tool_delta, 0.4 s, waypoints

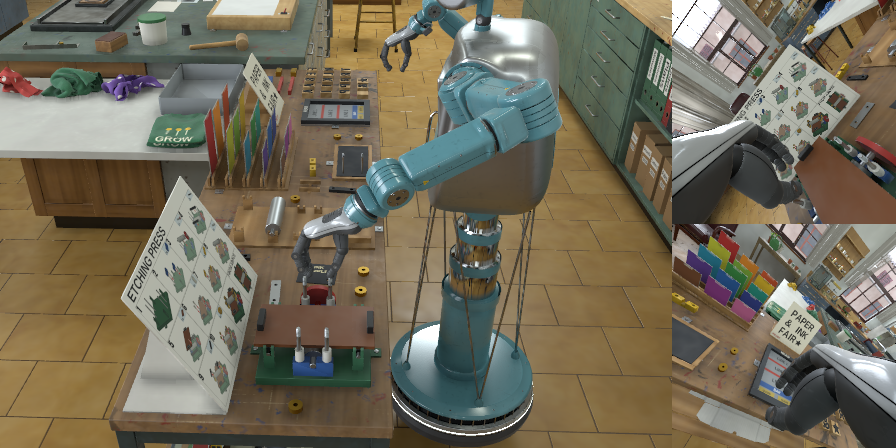R 192 739 2122, 0 100 0, -96 0 29, 27, tips 14 26 124, 21 68 125, 4 68 125. L -29 749 1034, -10 99 -11, 99 9 -12, 24, tips 15 -28 124, 24 -66 126, 7 -67 125. Base. Camera 949, 0 53 85, 100 0 0

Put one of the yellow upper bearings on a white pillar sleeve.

R500500500500500500501t500500500i500500500m500500500 L609450498508480549500t500500500i500500500m500500500 B500500500
